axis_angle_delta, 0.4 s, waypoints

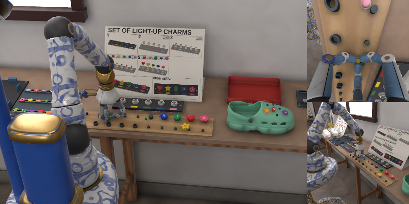R 459 -8 0, 0 1 -100, 92 -40 -1, 10, tips 0 -12 133, 12 7 133, -11 7 133. Base. Camera -1129 -495 1236, 80 15 -58, 16 -99 -4

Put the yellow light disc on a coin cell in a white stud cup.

position: 0.0 0.0 0.5; gripper: 0.0; thumb: 0.0 0.2 -0.2; index: -0.4 -0.2 -0.3; middle: 0.4 -0.2 -0.3
